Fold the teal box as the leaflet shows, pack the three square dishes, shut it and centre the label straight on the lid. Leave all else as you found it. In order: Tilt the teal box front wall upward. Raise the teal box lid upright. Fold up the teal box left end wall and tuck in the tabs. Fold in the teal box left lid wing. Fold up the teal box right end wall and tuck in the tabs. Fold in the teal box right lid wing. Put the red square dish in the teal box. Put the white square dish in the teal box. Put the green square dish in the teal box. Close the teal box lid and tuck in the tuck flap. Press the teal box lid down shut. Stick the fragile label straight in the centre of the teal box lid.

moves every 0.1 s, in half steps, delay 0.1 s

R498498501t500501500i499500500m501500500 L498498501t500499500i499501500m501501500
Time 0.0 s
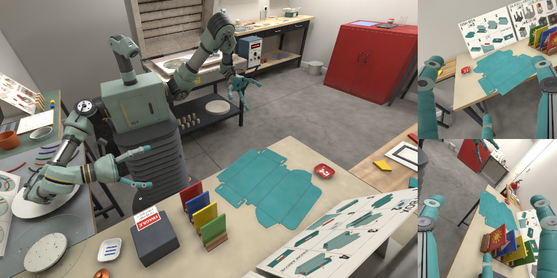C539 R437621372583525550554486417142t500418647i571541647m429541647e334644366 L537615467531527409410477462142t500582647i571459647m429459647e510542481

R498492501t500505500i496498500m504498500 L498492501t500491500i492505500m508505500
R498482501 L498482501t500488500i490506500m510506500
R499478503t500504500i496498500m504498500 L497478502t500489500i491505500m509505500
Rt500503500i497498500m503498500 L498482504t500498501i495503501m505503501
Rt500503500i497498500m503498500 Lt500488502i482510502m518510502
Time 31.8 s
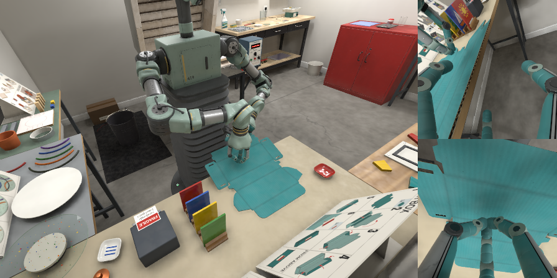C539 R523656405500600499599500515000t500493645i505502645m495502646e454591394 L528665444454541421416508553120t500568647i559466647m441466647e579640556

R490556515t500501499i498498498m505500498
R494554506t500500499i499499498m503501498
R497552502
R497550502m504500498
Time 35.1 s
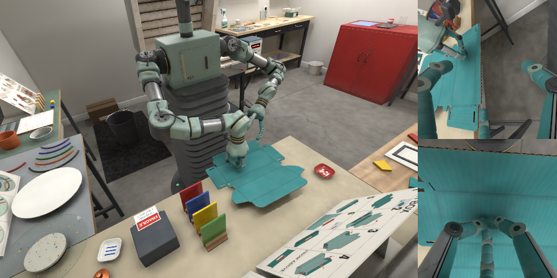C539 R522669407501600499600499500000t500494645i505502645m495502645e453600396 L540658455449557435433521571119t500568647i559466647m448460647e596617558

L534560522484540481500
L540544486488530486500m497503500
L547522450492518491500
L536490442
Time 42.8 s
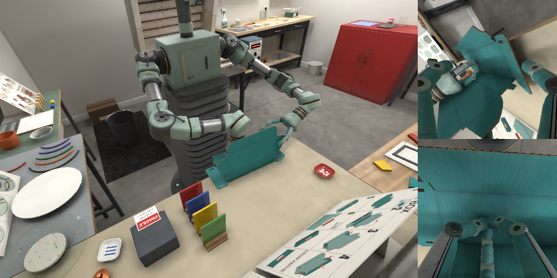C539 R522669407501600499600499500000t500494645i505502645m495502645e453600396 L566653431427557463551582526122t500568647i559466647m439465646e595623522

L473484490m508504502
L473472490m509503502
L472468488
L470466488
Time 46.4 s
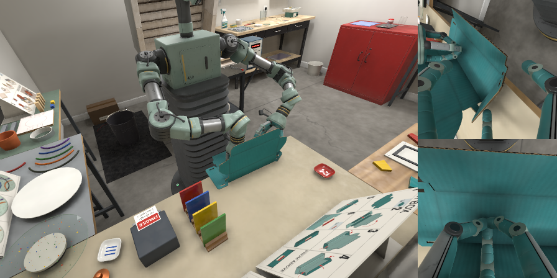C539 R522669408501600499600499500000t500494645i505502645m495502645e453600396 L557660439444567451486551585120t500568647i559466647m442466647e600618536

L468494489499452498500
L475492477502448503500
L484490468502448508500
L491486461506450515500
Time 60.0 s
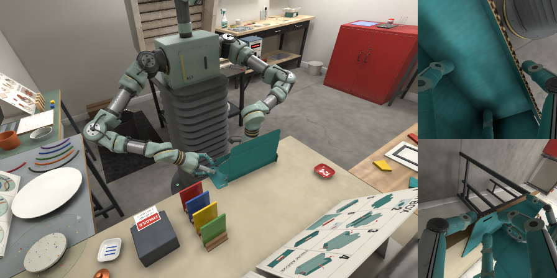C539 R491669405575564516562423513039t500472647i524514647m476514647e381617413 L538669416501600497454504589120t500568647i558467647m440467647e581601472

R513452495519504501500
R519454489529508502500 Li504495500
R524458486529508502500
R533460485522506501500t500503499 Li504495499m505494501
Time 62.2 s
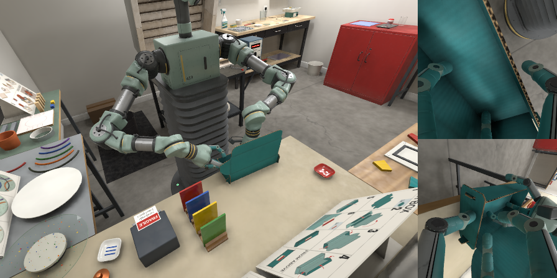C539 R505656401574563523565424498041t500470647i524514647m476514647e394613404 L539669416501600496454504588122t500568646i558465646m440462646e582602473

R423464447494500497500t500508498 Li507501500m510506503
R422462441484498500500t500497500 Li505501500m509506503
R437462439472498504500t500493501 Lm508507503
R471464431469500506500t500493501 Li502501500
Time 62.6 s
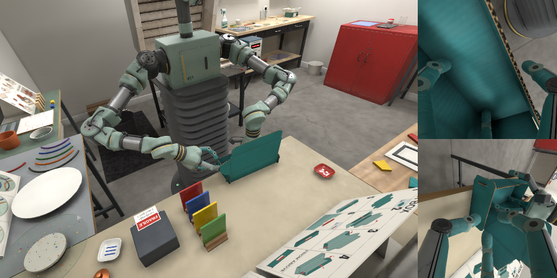C539 R495651394575563520564423501036t500478646i524514647m476514647e386609406 L539669416502600496454504589123t500568646i562465646m441464646e581601473

R509470421475510505500 Li502502500
R546478432487514501500 Li501502500m509508502
R571492463495512496500 Li501502501
R569500504499506494500 Li500502501m510509502
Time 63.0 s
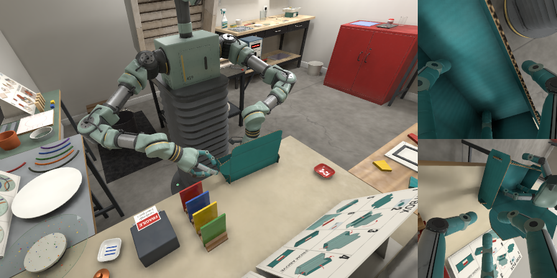C539 R495646382574566509566425508039t500473646i524514647m476514647e386605404 L539669416502600496454504589123t500568646i562465646m440464646e581601472

R544502532 Li499502501
R515500549 Lm510509503
R495498556501504497500 Li498502501
R492498558500508500500
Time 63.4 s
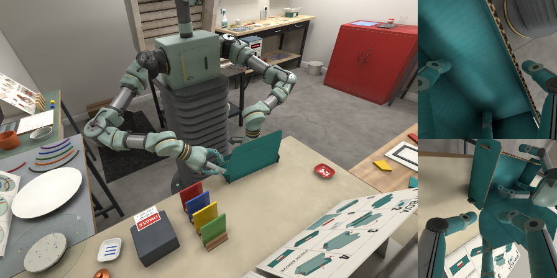C539 R502647386576564508564424507039t500473646i524514647m476514647e391608403 L539669415502600496454504589123t500568646i562465646m440465646e581601472

R502500559500516500500 Li497503502m511509503
R515500558500522500500
R531500558500526500500m505500499 Li497503502m512510503
R545498550502526499500m506501499 Li497503502m513510503
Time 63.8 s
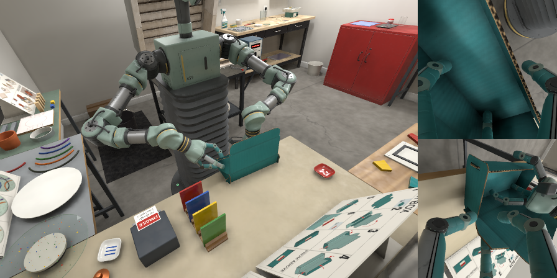C539 R502647394576564501564424502041t500473646i524514647m472513647e388609405 L539669415502600496454504589123t500568646i561465646m439465646e581601473

R554496538502522499500m507502499
R552496525502516499500 Li496503502m514510503
R537496516m508503499 Li496504502
R512498514m505504500 Li495504502m514511503
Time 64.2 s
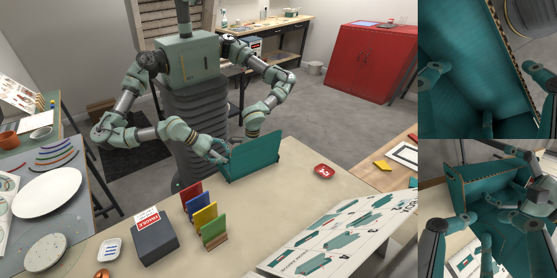C539 R509647399576564493564423494038t500472646i524514647m477512646e393614405 L539669415502600496455504589123t500568646i561465646m439465646e581601473

R487500521 Lm515511502
R464500530m500503501 Li494504502
R452500537m499502501
R440492537m498501501 Li493504502
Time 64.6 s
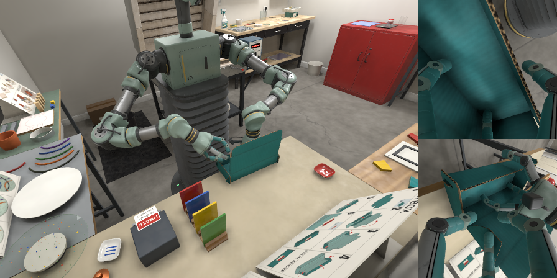C539 R507647402576564492564423493037t500472646i524514647m480515646e393616406 L539669415502600496455505589123t500568646i562466646m440466646e581601472

R430480534m497501500 Li492504502
R419470531m497499500 Lm515511503
R411462531 L494526513509500504500i491504502m516511503
R423466526
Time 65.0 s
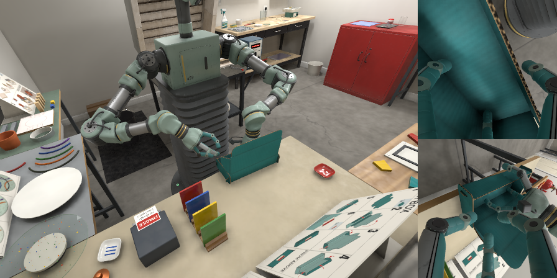C539 R496644407576564492564423493039t500472646i524514647m477515646e383612409 L539669415502600496455505589123t500568646i561466646m440465646e581601472

R448476518m499499500 Li491504502
L495524512i490504502
Li490505502m518512502
R501498502
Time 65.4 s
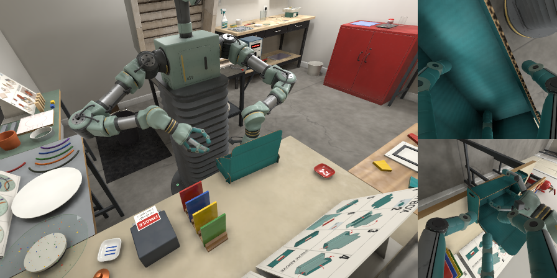C539 R487641410576564492564423493039t500472646i524514647m476514646e373605412 L539669415502600496455505589123t500568646i561465646m439465646e581601473

hold
Li489505502m519512502
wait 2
R501498502 Li488505502m519511502
Li488506503
hold
Li487506503m518510503
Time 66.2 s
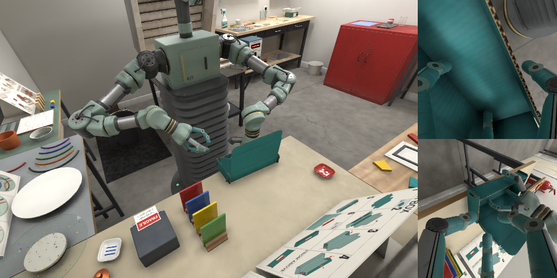C539 R487641410576564492564423493039t500472646i524514647m476514646e373604412 L539669415502600496455504589121t500568646i560465646m441467646e581601472

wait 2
L496518505501500502500m518509503
L496508498495502499500i486507503
L497500490488502495500e495514503
L500494484485502495500m518507502
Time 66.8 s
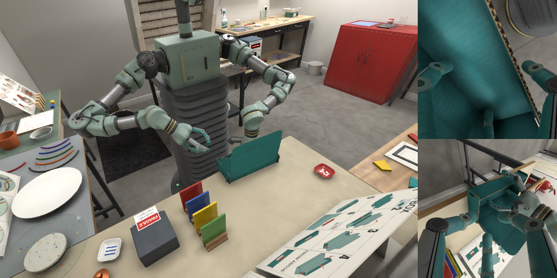C539 R487641410576564492564423493039t500472646i524514647m476514646e373604412 L539669415504600493455508589117t500568647i558467647m443470648e581601472

R500498504 L511492468488498495500m514504501
L524494454494492497500i496501500m507500500
L535494440497488499500i504497499m500497500
L538494438498486501500i510495498m490494499
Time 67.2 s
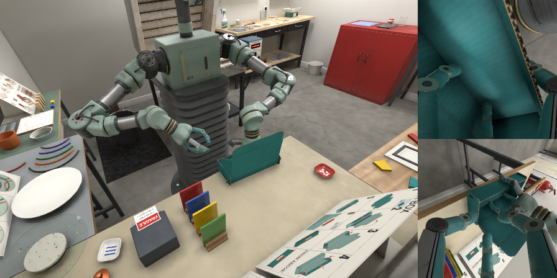C539 R487641410576564492564423493039t500472646i524514647m476514646e372604413 L540669409507599488454514588101t500569646i548472649m457474649e580602472

L529490455i510495498m486493498
L519484473t500487503m487494498
L506464494t500490502i504498499
L500436504t500491502
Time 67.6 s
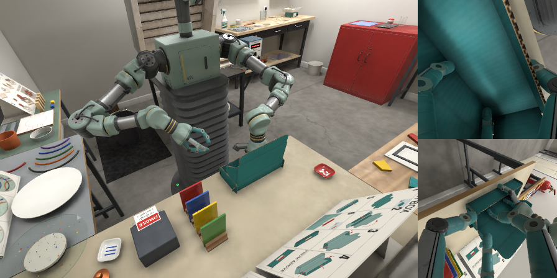C539 R487641410576564492564423493039t500472646i524514647m476514646e372604413 L544668403507599489450513586119t500572646i557467647m445467648e577601469

L498410508t500498501
L497404511t500502500
L498426508t500504499
L497456506
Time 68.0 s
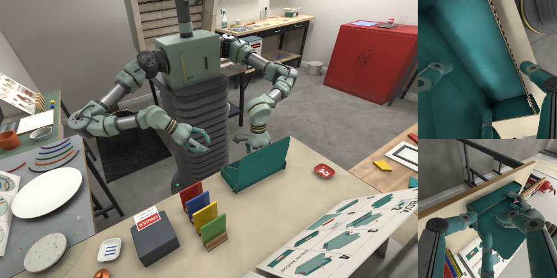C539 R487641410576564492564423493039t500472646i524514647m476514646e372604413 L544655403507599487450514585119t500566647i559466647m442466647e580594469

hold
hold
hold
hold
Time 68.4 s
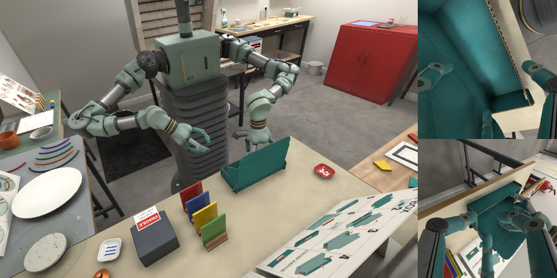C539 R487641410576564492564423493039t500472646i524514647m476514646e372604413 L544652403507599488450514585120t500568646i559466647m442466647e580590468

hold
hold
L502496503
L503496505
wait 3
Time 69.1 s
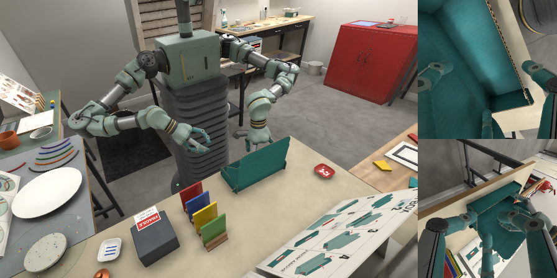C539 R487641410576564492564423493039t500472646i524514647m476514646e372604413 L544652404507599488450514585120t500568646i559466647m442466647e581590468

hold
R483462480501512502500t500504500i495497500m504498500 L514454515496500498500t500491500i494504500m505504500
R466428457502524503500 L528410528494500497500t500487500i490506500m509506500
R445400437505536504500t500504500i495497500m504498500 L545372538490500494500t500488500i490506500m509506500
R435392431506540506500i496498498m503498499 L559364542490500494500i490506500m510505500e555414547
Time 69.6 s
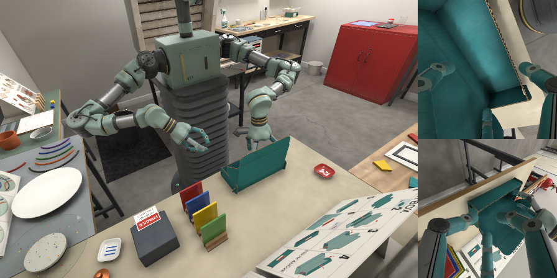C539 R485637407575565489564424490033t500475646i521512647m478513647e371601412 L545647405508599486450516585108t500561646i554469647m446469647e583587470

R424396429506542506500t500510497i487493494m512493495 L575370542489500493500t500497500i490506500m510505500e554424554
R417400425506544506500t500502500i496498499m503498499 L591380537489498493500t500497500i490506500m510505500
R408410426506546506500t500507497i491494496m509495496 L611400532488498491500t500494500i490506500m510506500
R401418426506546506500t500497502i506503503m495503503 L626420526485498490500t500492500i490506500m510506500
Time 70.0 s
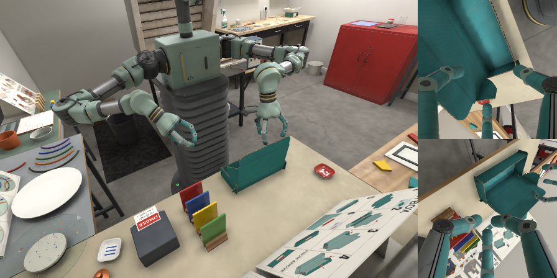C539 R476623397570567477563426476017t500482645i513508644m485508644e364588414 L554629410511598481450522584087t500554646i543475647m456474647e592574478

R395426427506546506500 L640452518485500490500t500489500i490506500m510506500
R389434428507546508500 L648482511485500490500t500488500i489506500m511506500
R384442431508546507500m498501501 L646520501485500490500t500488500i489506500m511507500
R380448433508548507500 L639552493485500490500t500488500i489506500m511507500
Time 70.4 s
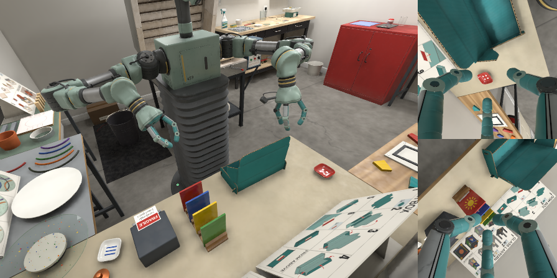C539 R458610383559571462556429457024t500480647i517510646m482510646e355577422 L576618413516595473451531582058t500542647i530483647m470482647e600571491

R375456436507548508500 L625582485485500490500t500488500i495503500m505503500
R372462438507550508500 L611600480485500490500t500488500i495503500m506503499
R367468443507550508500 L592618475485500490500t500497499i495503498m506503498
R363474448507550508500 L576630472486500492500t500490496i483510492m518510492
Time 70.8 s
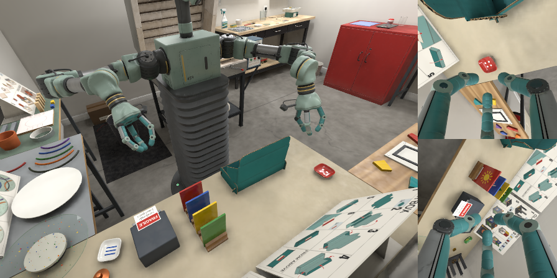C539 R439603372546575451545434441025t500479647i518510646m482510647e349569431 L596628411520592466453539579034t500526647i521488647m479488647e603582498

R362480453507550508500e478470545 L558640469486500492500t500498499i498501499m502501499
R360484459507550508500e482476541 L545638469489500493500t500490497i491505495m509505495
R363488466507552508500 L526602478t500502503i508496504m492496504
R364490473507552508500 L514560488t500500501i499500501m500501501
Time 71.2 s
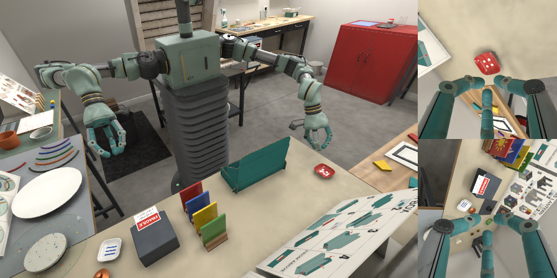C539 R418600364529578445530438428025t500479647i518510646m482510647e345563439 L607648406524589460454546576015t500520644i512493643m488493643e601595499

R368492480507552508500 Lt500503502i507496504m492496504
R377494488507550508500 L498506501497500499500t500501501
R412494496504536507500
R450496501
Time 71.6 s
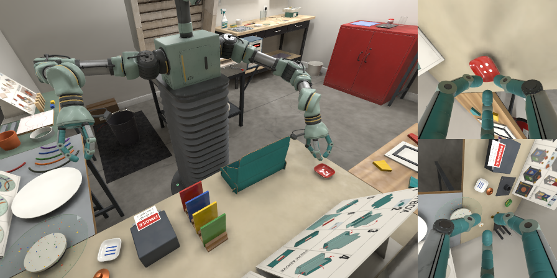C539 R397599359510581442511441420025t500479647i518510646m482510647e343559445 L609656404525588459455548575023t500521646i516491646m483491646e600600499

R480496502501508502500
L501498502
hold
hold
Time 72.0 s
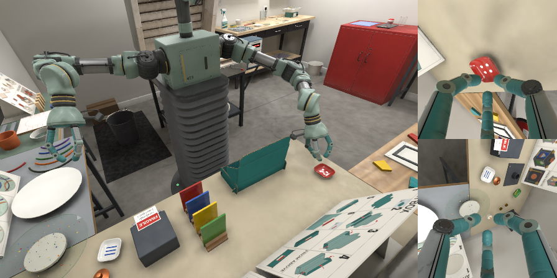C539 R390599359504582443505443418025t500479647i518510646m482510647e342558447 L609656404525587458455549575026t500521647i517490646m482490647e600600499

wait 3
R500496504
hold
hold
L502516499
L502534496
L504546495
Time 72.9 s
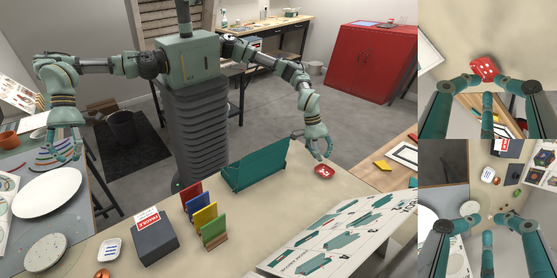C539 R390599359504582443505443418025t500479647i518510646m482510647e342557447 L609657404525587458455549575026t500521647i517490646m482490647e600600499

L504548495
L506544494
L506540494t500495500i497502500m504502500
L504530495i496502500
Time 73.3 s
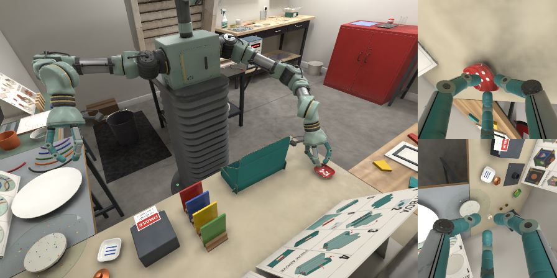C539 R390599359504582443505443418025t500479647i518510646m482510647e342557447 L610664402525587458455549575025t500521647i517490646m482490647e597604497

L503518498t500495500i496502500m505502500
L501508502t500500499i496503500m505503500
L499504505t500501500i496503500m505503500
L498502508i496503500m505503500
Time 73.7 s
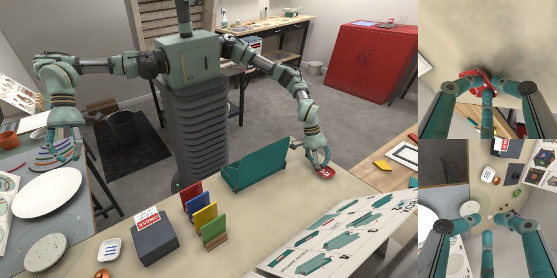C539 R390599359504582443505443418025t500479647i518510646m482510647e342557447 L610668401525587458455549575015t500516646i513493647m487493647e596606496

L496502509i495502500m505503500
L496502509i495502500m505503500
L496504509i495503500m505503500
Li495503500m505503499
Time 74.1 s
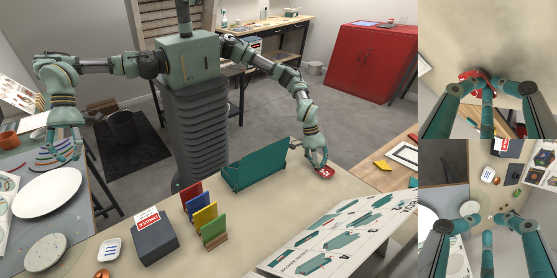C539 R390599359504582443505443418025t500479647i518510646m482510647e342557447 L610668402525587458455549575007t500515646i508495647m492495647e596606497

L500500507t500495498i491506494m510506494
L500490504t500484492i479513483m522513483
L500478504t500476485i469518470m532518470
L502460503t500475484i468518469m532518468
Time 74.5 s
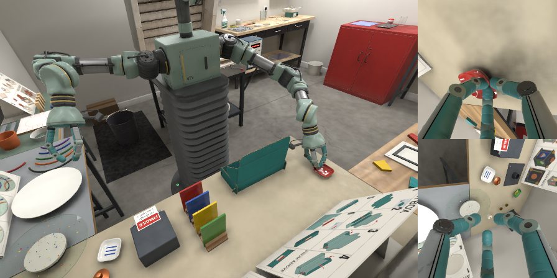C539 R390599359504582443505443418025t500479647i518510646m482510647e342557447 L609668403525587458455549575000t500513645i506498646m495498646e596606497

L501446502i469517470m532518469
L499438503
L499438503
L499454503t500477486
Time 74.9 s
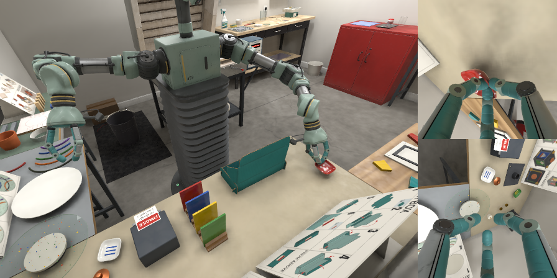C539 R390599359504582443505443418025t500479647i518510646m482510647e342557447 L609661403525587458455549575000t500511644i505497646m495498646e598603498

hold
hold
hold
hold
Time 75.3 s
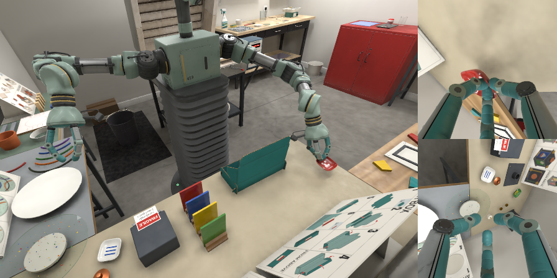C539 R390599359504582443505443418025t500479647i518510646m482510647e342557447 L609656403525587458455549575000t500511644i505497646m495497646e599601498

L493450511498510501500
L483404522497520502500
R500496504 L472364528494528501500
L460352530494534501500
L445352529494536501500
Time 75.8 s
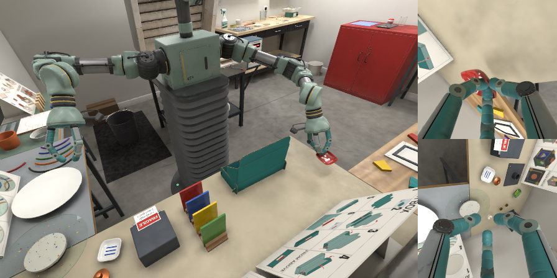C539 R390599359504582443505443418025t500479647i518510646m482510647e342557447 L607646404522587455460549577000t500511644i505497646m495497646e602596501

L434356526496540500500
L419364524494542501500
L408374521494544501500
L393386518494546501500
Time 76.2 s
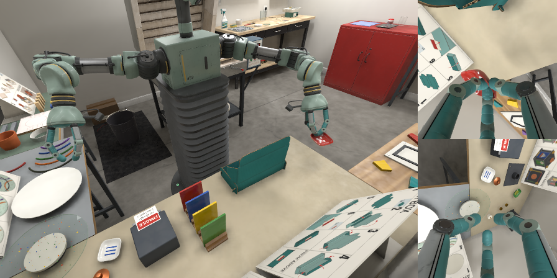C539 R390599359504582443505443418025t500479647i518510646m482510647e342557447 L598624408512585449476552582000t500511644i505497646m495497646e606586506

L382400515494548501500
L368418512494550501500
L358438506492552502500
L352460500492554502500
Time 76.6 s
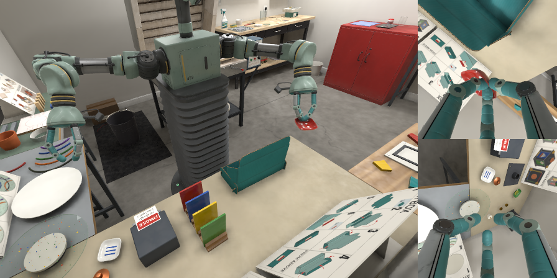C539 R390599359504582443505443418025t500479647i518510646m482510647e342557447 L580608410499584445497555584000t500511644i505497646m495497646e606579505

L354484495492554502500
L356508491492556502500
L363534487492554502500
L372560482490554503500
